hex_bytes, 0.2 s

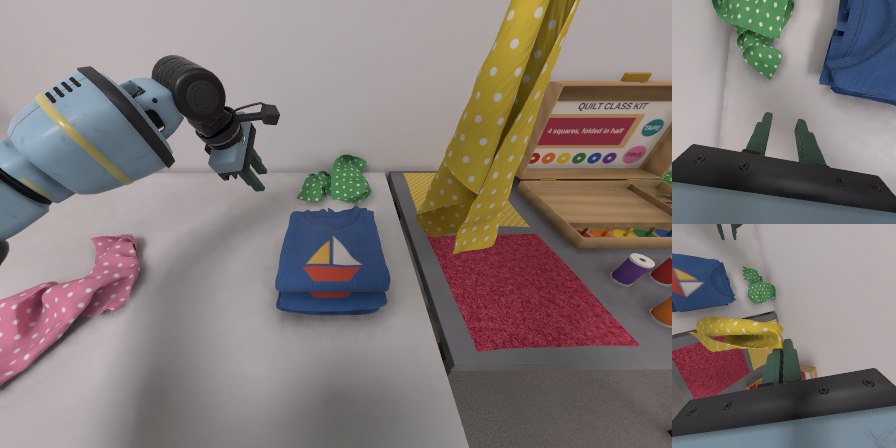R 203 -92 301, -17 66 73, -1 -74 67, 2. L -160 271 473, 19 89 41, 0 42 -91, 33. Base. Head 0 40. Camera 1176, 0 64 77, 100 0 0

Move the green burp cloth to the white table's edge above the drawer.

800800800800800800FFF800800800800800800B3D97780C802800800
